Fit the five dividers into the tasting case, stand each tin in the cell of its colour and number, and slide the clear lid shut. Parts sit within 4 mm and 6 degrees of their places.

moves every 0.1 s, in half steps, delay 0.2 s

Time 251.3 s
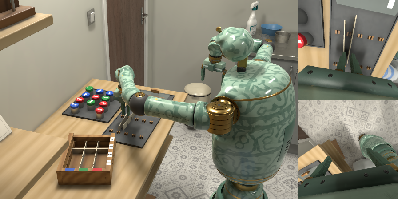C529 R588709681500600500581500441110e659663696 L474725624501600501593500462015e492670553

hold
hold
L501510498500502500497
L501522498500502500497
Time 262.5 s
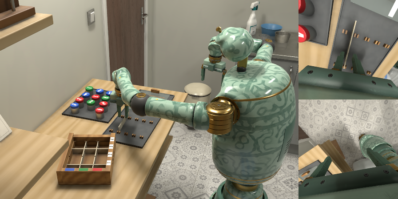C529 R588709681500600500581500441110e659663696 L469729624501600501597499475026e493673555

L501514498
hold
hold
hold
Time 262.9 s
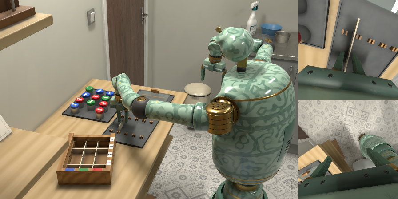C529 R588709681500600500581500441110e659663696 L469736624501600501597499475026e494676555

L500498500500500500474
hold
hold
hold
L501488498
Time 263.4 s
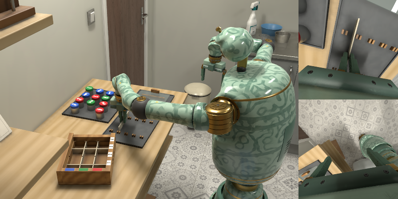C529 R588709681500600500581500441110e659663696 L469736624501600501597499475007e494676555

L501470498
L500446500
L500426497
L491424477500508500500e488454477
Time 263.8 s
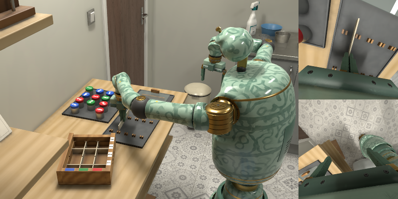C529 R588709681500600500581500441110e659663696 L469733624501600501597499475002e493675555

L475440443500522500500
L463464417500532500500
L457486407498536499500
L457498405498536499500
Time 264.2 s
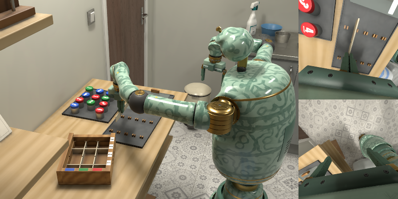C529 R588709681500600500581500441110e659663696 L466718618500600501594500467002e490667549

L458502403500536500500
L458502403500536500500
L456500403497538500500
L457500405497538500500
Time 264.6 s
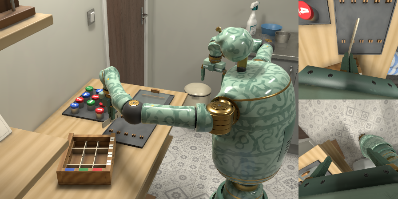C529 R588709681500600500581500441110e659663696 L457717597500600501582500443002e486668530

L457500405500536500500
L457500405500536500500
L457502405500536500500
L459502409500536500500
